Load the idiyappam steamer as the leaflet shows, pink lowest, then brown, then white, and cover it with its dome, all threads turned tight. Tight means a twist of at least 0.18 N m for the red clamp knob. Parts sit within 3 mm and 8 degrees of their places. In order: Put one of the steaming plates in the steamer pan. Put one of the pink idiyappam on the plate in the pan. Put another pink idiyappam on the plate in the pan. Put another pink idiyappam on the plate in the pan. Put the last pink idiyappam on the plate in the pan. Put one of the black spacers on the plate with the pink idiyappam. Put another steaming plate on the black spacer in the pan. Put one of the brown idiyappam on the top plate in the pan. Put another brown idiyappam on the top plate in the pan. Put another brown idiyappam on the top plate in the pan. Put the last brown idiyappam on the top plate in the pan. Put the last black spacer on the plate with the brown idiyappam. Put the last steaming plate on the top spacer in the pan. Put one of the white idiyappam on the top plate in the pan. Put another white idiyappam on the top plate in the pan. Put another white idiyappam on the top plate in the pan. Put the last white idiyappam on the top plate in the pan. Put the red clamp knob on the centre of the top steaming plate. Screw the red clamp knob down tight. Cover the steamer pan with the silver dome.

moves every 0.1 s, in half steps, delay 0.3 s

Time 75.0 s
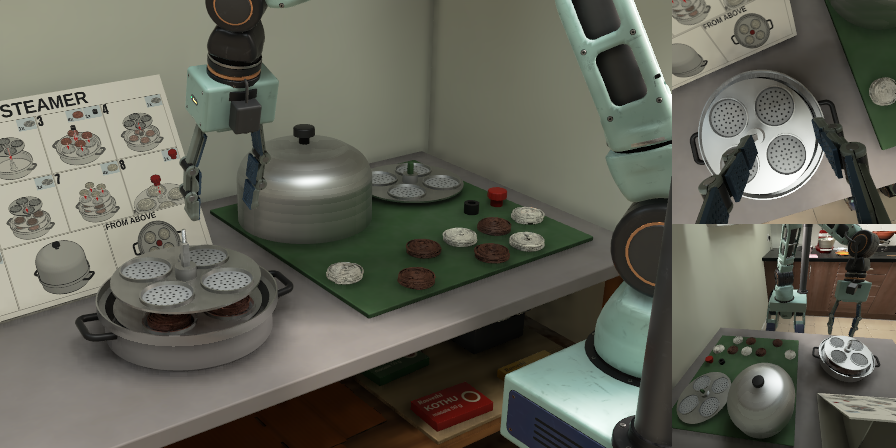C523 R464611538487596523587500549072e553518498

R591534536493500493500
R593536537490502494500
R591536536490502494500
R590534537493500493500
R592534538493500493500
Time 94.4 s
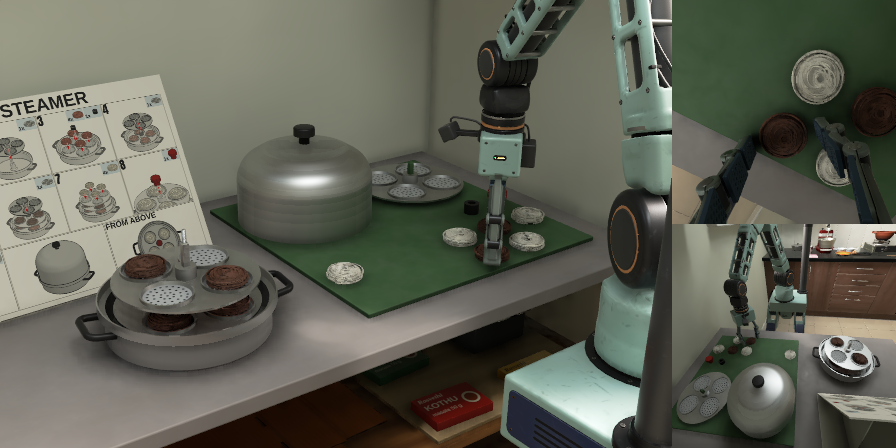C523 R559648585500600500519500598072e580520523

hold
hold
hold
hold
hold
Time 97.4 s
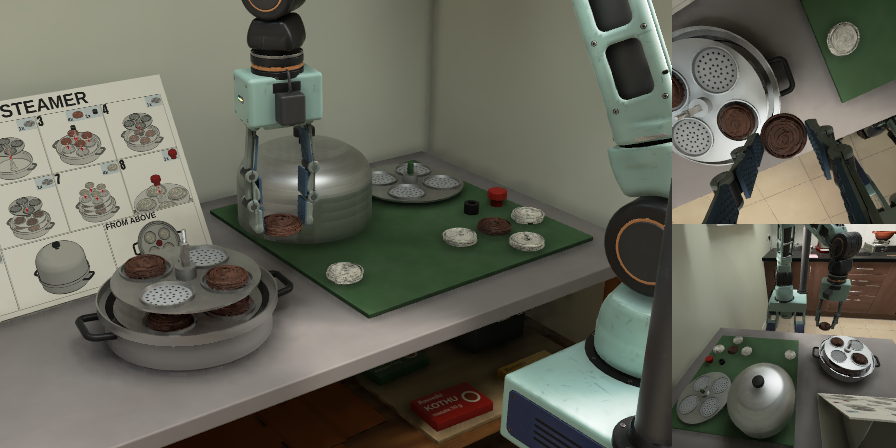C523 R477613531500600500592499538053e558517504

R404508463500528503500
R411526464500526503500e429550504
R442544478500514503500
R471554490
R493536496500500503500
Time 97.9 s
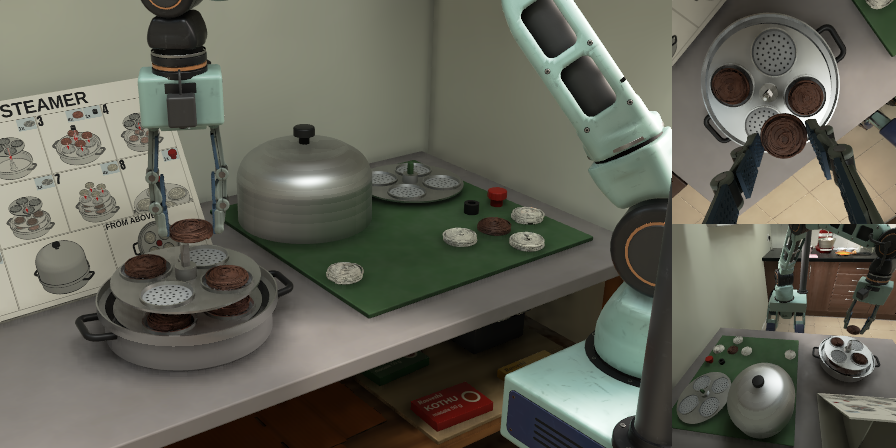C523 R450611521501600500599499511053e537528506

hold
hold
hold
R500524500
R499544501
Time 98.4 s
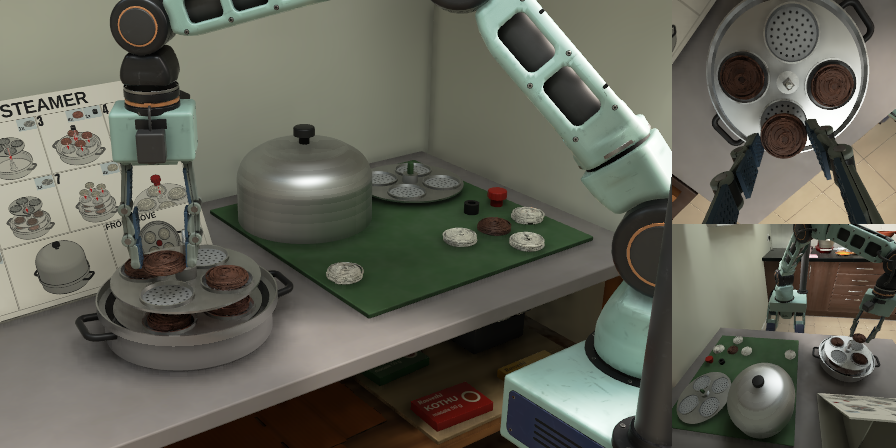C523 R444620519500600500600500507053e530534507

R499544501
R500530500
R500518500
R500512500
hold
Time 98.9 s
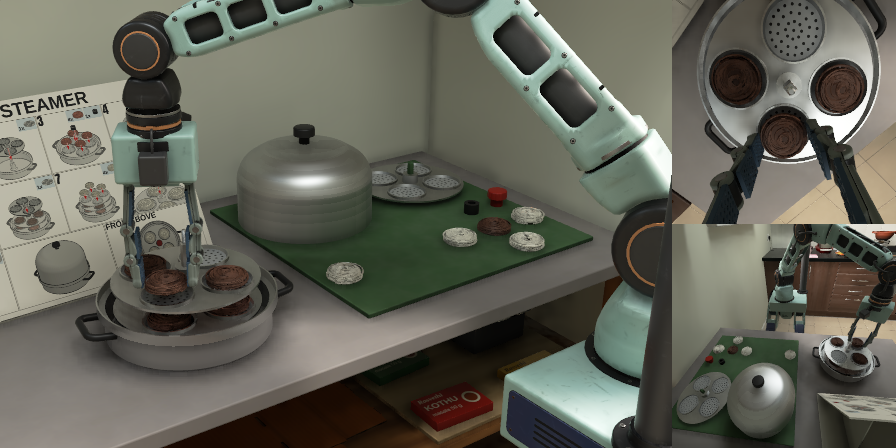C523 R444628519500600500600500507053e529535508

R500502500500500500515
hold
hold
hold
hold
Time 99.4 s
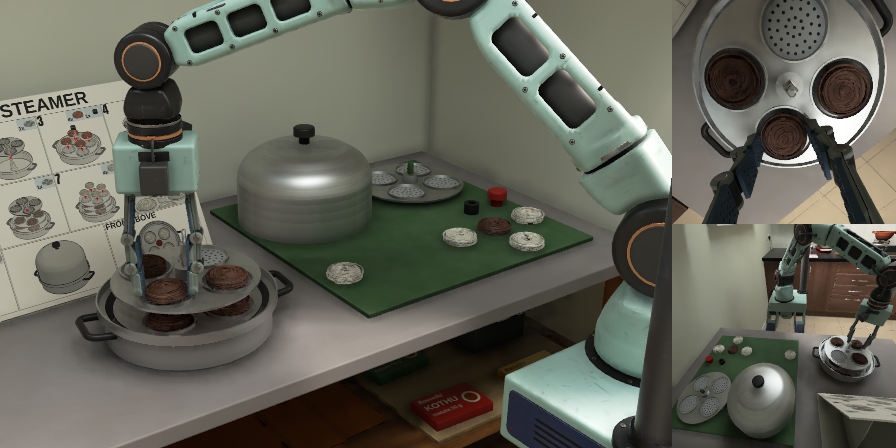C523 R444630519500600500600500507056e528536508

hold
R500472500
R503444503500500500504
R515422510
R530418524500502500500
R554438542
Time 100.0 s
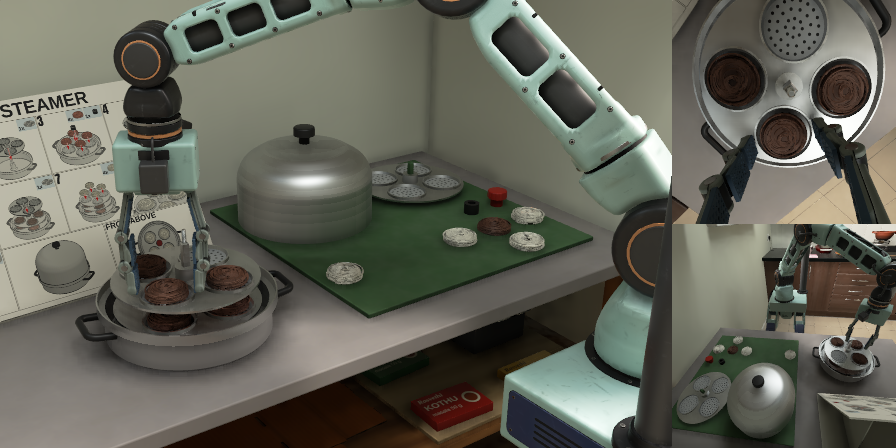C523 R444628519500600500600500507068e528536508

R574468558499504499500
R583492566499506499500
R583502566
R583510566501504499500
R585512567501506499500
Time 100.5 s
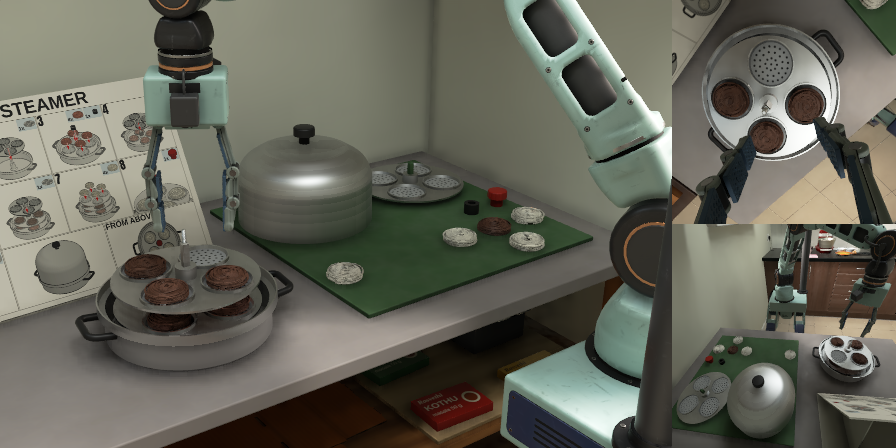C523 R456611527499600500600501506072e540527508

R583516566500506497500
R585518567500506497500
R582520565
R582518565500504500500
R585520567500506500500
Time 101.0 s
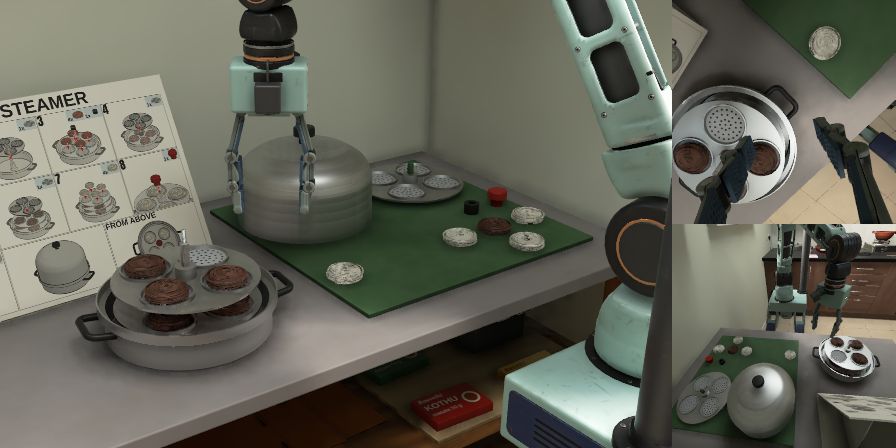C523 R479614545500600500600500500072e555520508

R583520566501506499500
R583520566501504499500
R583520566501504499500e527498518
R585520567501506499500
R582520565500506500500
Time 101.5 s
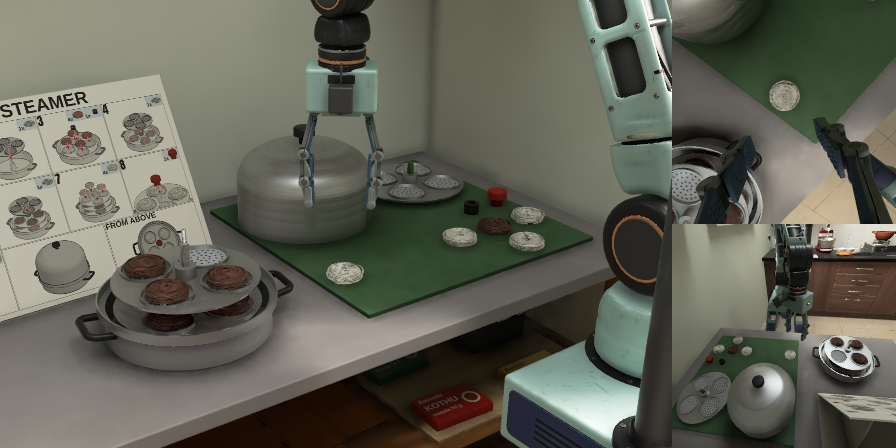C523 R501619563500600500600500496072e564517510

R583520563500504500500
R583520566501504499500
R583520566501506499500
R583518566
R585520564500504500500
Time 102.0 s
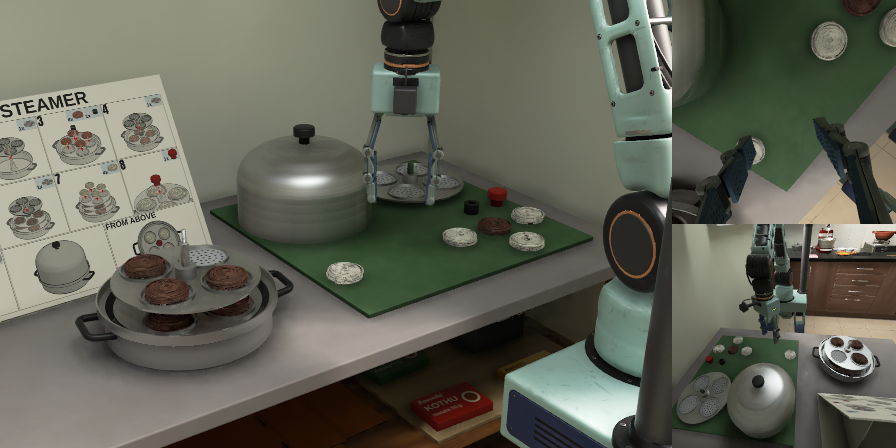C523 R524624581499600500600500492072e570518515

R583520566501506499500
R582520565501506499500
R580518563501504499500
R571516555501504499500
R554514542503504500500
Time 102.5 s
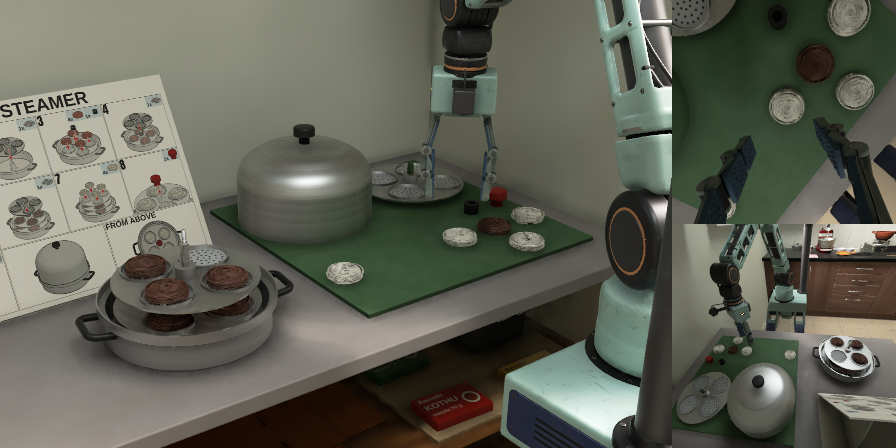C523 R548630598500600499599500487072e575521525

R528508522503504500500
R509502508
R499498501500500500500
hold
hold
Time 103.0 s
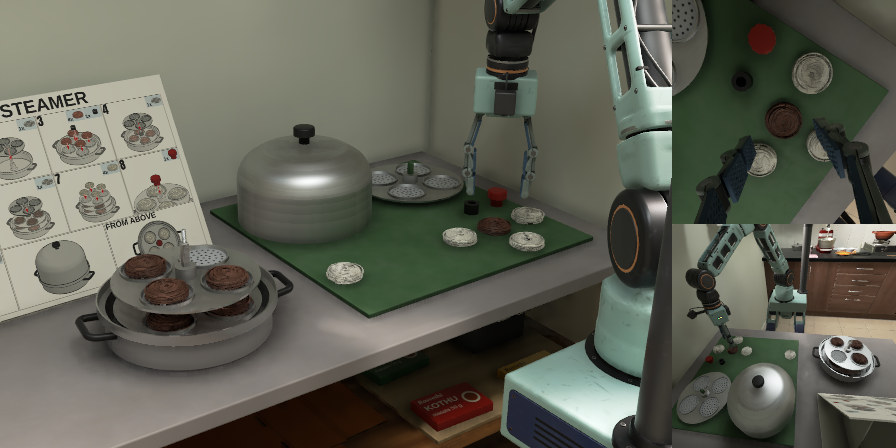C523 R564634611500600500599500483072e579526533

R499530499
R499558499
R499562499e501518523
R499548499e503514518
R500532500e502510513
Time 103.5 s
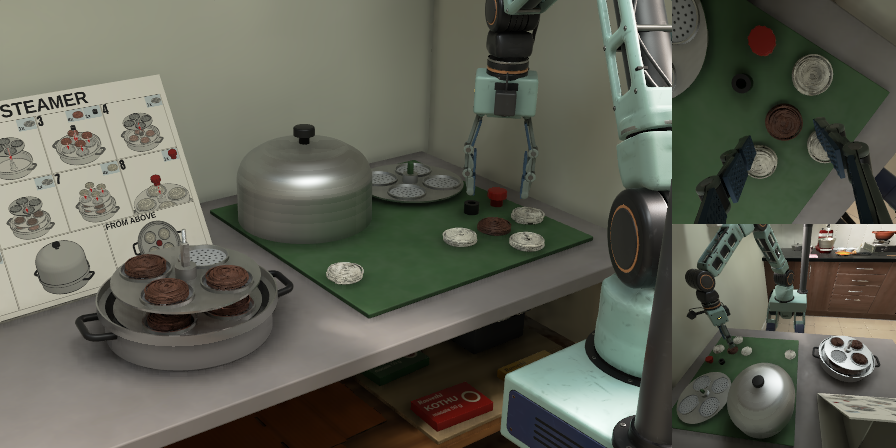C523 R564636611500600500599500483072e579527534

R500520500
R500510500
hold
hold
R500498500500500500479
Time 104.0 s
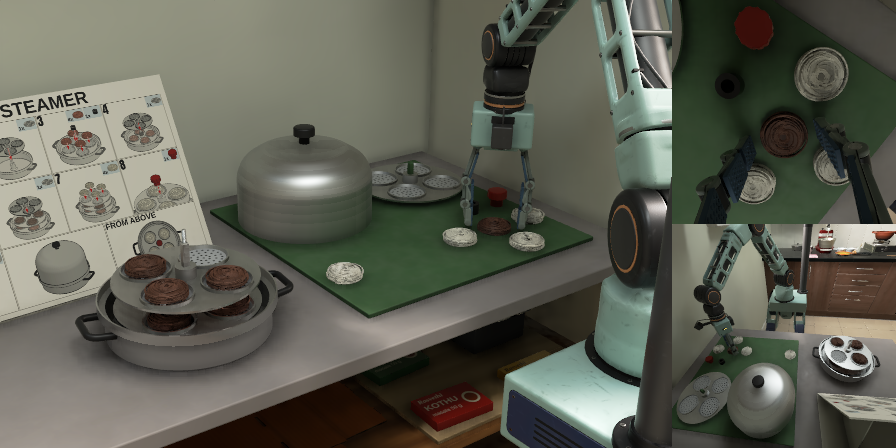C523 R563647611500600500599500483072e579530539

hold
hold
hold
hold
hold
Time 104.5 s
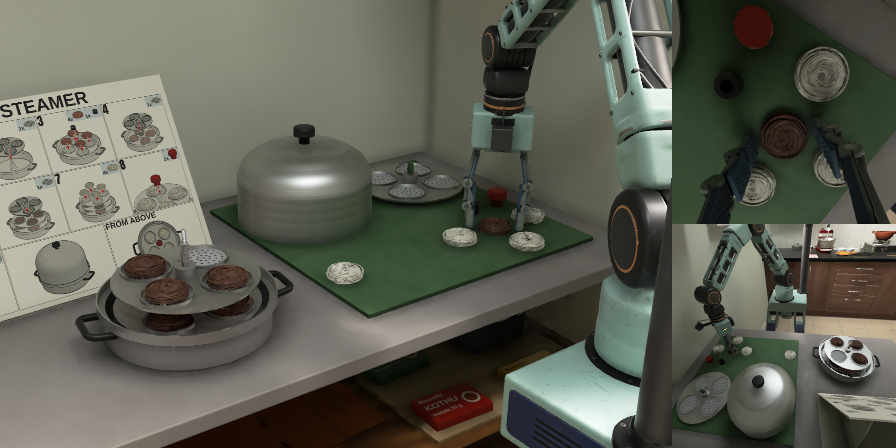C523 R563648611500600500599500483061e579531539

hold
hold
R499474499
R493446496
R465434479
R435442461
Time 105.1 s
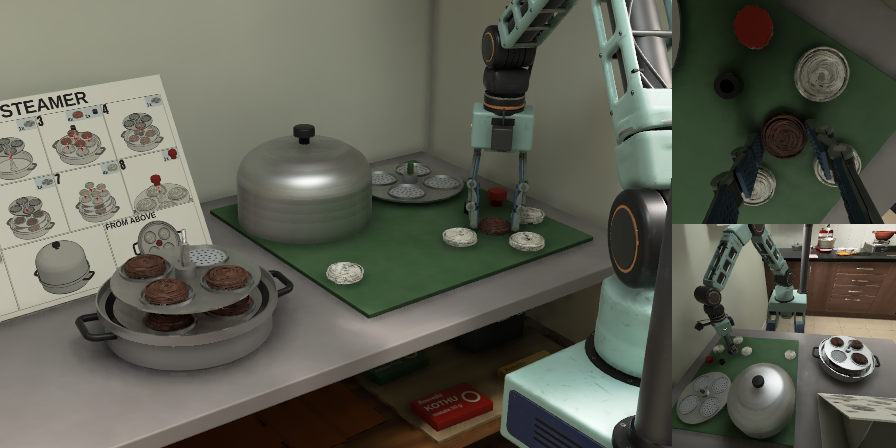C523 R563648611500600500599500483053e579531539

R416458450
R409470446
R407478445
R406476446500502500500
R405476445
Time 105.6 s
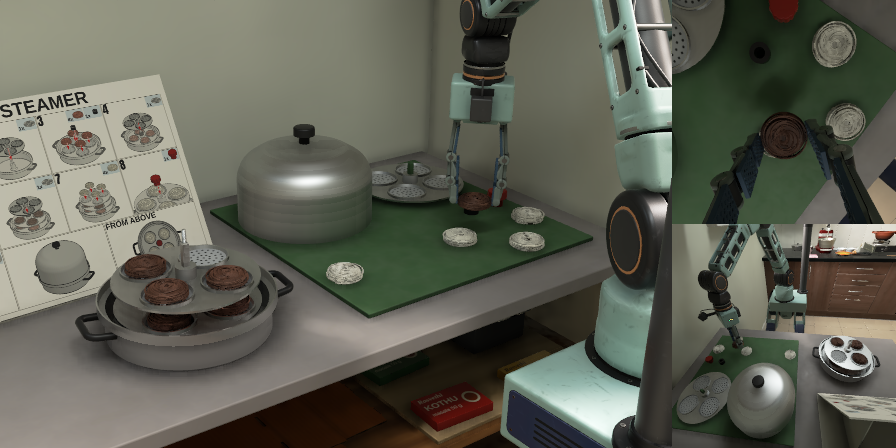C523 R551634604500600500599500483053e575524529

R403476443
R406478443
R405476445
R406476446
R407476445
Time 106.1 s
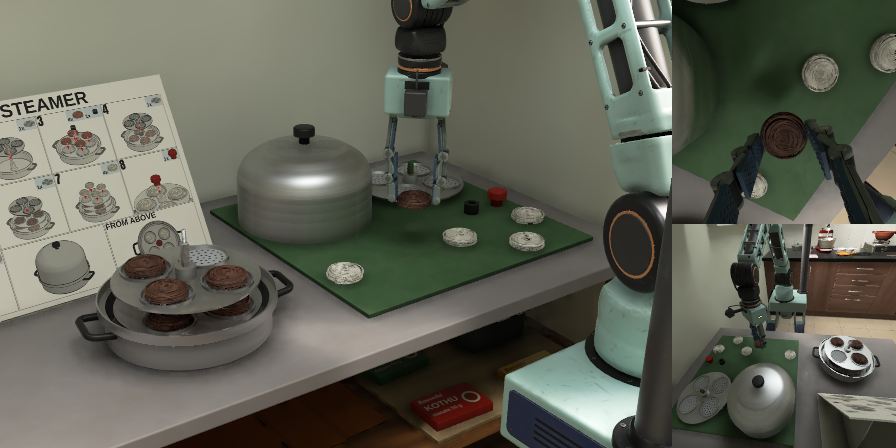C523 R526627589500600501598500482053e568521521

R405476445499502501500
R405476445
R405476445
R406476443e462516501
R406476443
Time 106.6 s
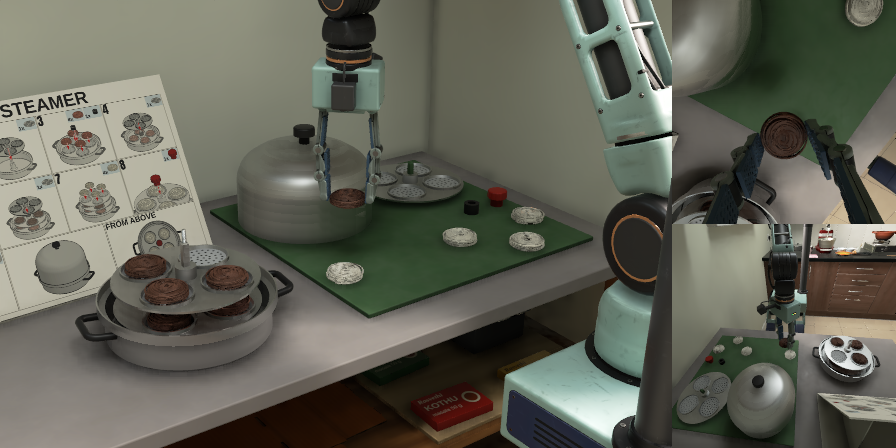C523 R500621574500600501598500482053e559521516

R407478445
R406478443
R408480447
R409490449
R421510454
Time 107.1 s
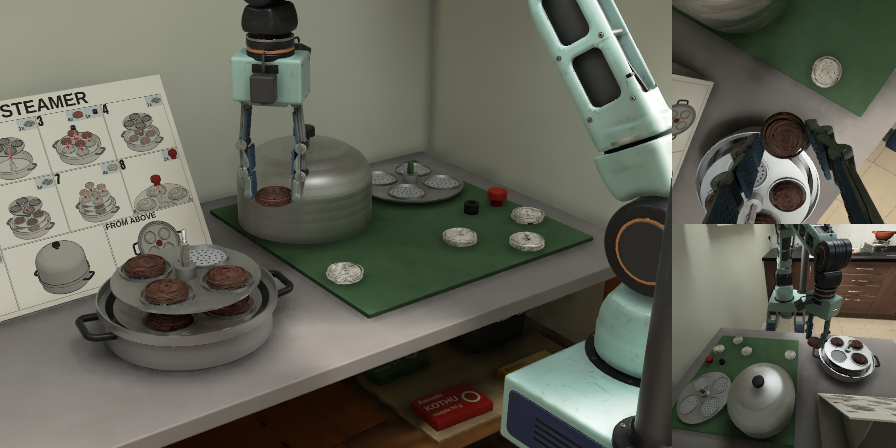C523 R473614559500600501598500481053e547526515

R453536472499502501500
R484554491
R501538501499500501500
R501514501
hold
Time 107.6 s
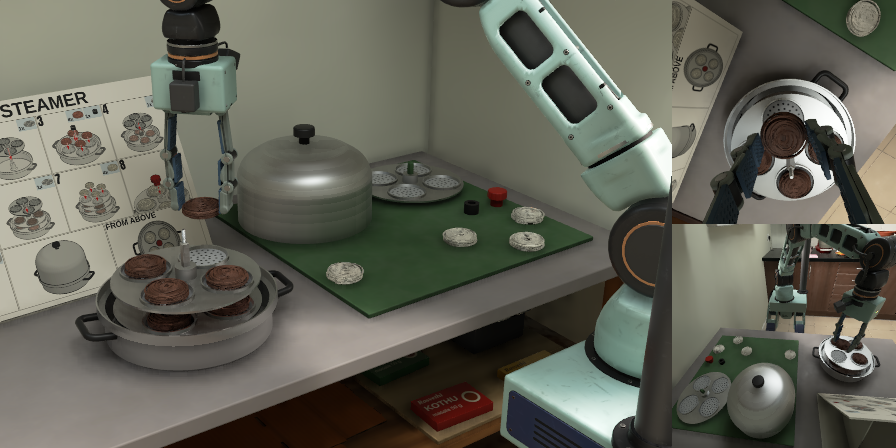C523 R452615546501600500598499481053e533535514

hold
R500524500
R501546499
R500544500
R500528500
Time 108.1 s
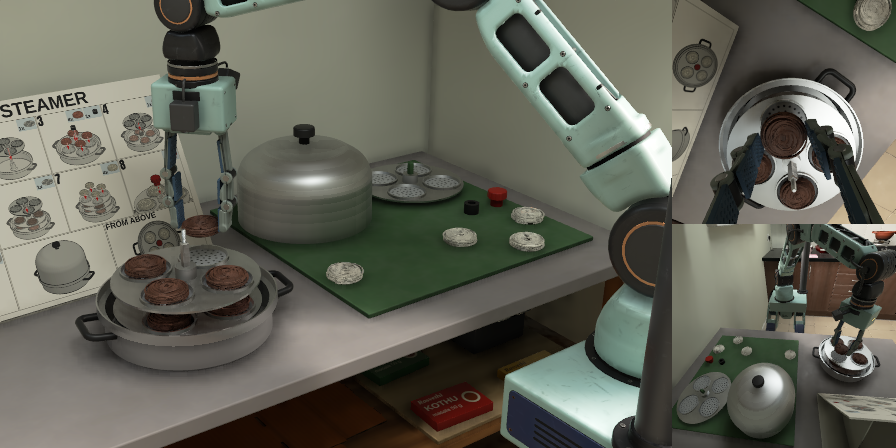C523 R452620547500600500598500481053e533535515

R500518500
R500512500
hold
R501502501500500500515
hold
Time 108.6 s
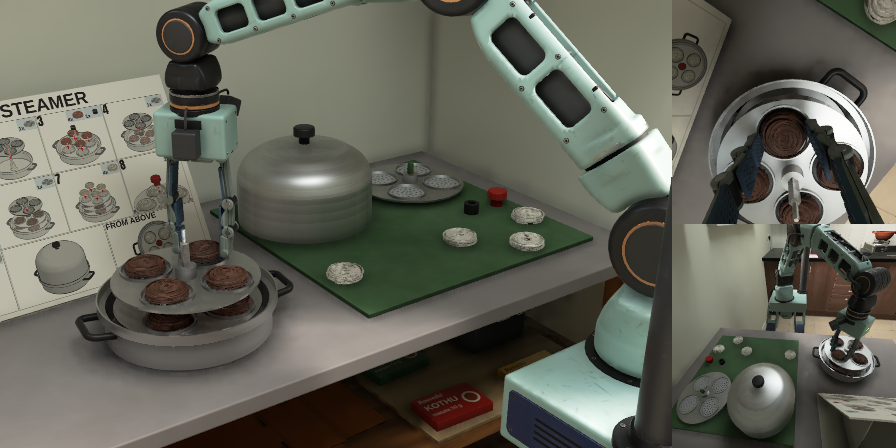C523 R452629547500600500598500481053e531537516

R500500500
hold
hold
hold
R500474500
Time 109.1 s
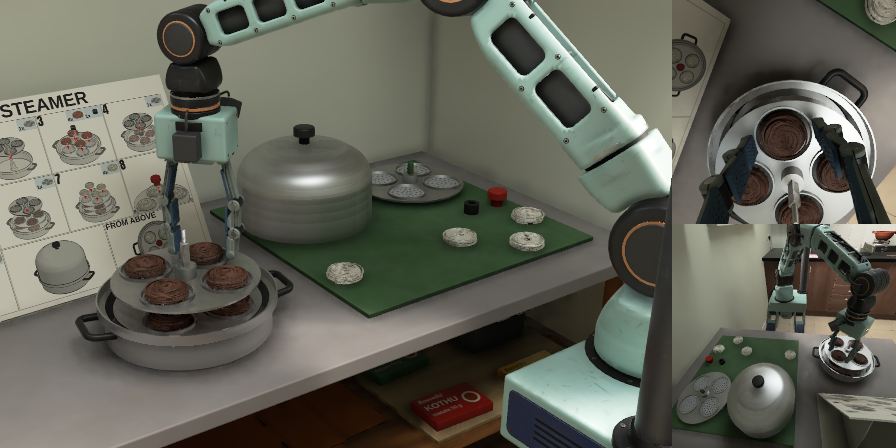C523 R452630547500600500598500481068e531537516

R500446500
R500424500
R500420500500498500478
R507438501500492500500
R516468500501482499500
R521488503501474499500
